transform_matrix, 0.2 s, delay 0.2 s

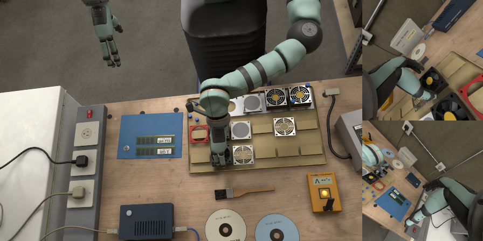R 447 -235 1245, 0 0 -100, 100 0 0, 81, tips 13 -10 103, 18 89 104, 3 90 105. L 631 -14 939, 0 1 -100, -100 -7 0, 64, tips 13 -1 105, 18 -77 105, 3 -78 105. Camera 932 75 1900, -38 -20 -90, -3 98 -20
right matrix: 0.000 1.000 -0.003 0.447 1.000 0.000 0.001 -0.235 0.001 -0.003 -1.000 1.245; gripper: 0.081; thumb: 0.013 -0.010 0.103; index: 0.018 0.089 0.104; middle: 0.003 0.090 0.105
left matrix: 0.066 -0.998 0.001 0.631 -0.998 -0.066 0.009 -0.014 -0.009 -0.002 -1.000 0.939; gripper: 0.064; thumb: 0.013 -0.001 0.105; index: 0.018 -0.077 0.105; middle: 0.003 -0.078 0.105

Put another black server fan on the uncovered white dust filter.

right matrix: 0.000 1.000 -0.002 0.446 1.000 0.000 0.000 -0.234 0.000 -0.002 -1.000 1.245
left matrix: 0.069 -0.997 0.015 0.632 -0.998 -0.069 0.005 -0.013 -0.004 -0.016 -1.000 0.937
